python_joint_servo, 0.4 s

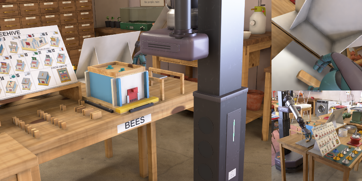R joints 47 84 32 59 -19 13 -34, 668 -288 66, 0 0 -100, 100 0 0, 42, tips 15 18 124, 24 75 125, 6 76 125, -10 40 66, -22 39 60. Torso joints 813. Base. Camera -789 969 501, 74 -62 -28, -65 -76 -5
arm.servo_j([0.828, 1.463, 0.562, 1.023, -0.325, 0.233, -0.588])
arm.gripper.move(0.042)
arm.move_thumb(0.015, 0.018, 0.124)
arm.move_index(0.024, 0.075, 0.125)
arm.move_middle(0.006, 0.076, 0.125)
arm.move_ring(-0.010, 0.040, 0.066)
arm.move_little(-0.022, 0.039, 0.060)
torso.move(0.813)
base.move(0.000, 0.000, 0.000)

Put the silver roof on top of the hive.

arm.servo_j([0.835, 1.503, 0.579, 1.000, -0.332, 0.225, -0.613])
arm.gripper.move(0.032)
arm.move_thumb(0.015, 0.023, 0.124)
arm.move_index(0.024, 0.070, 0.125)
arm.move_middle(0.006, 0.071, 0.125)
arm.move_little(-0.021, 0.039, 0.060)
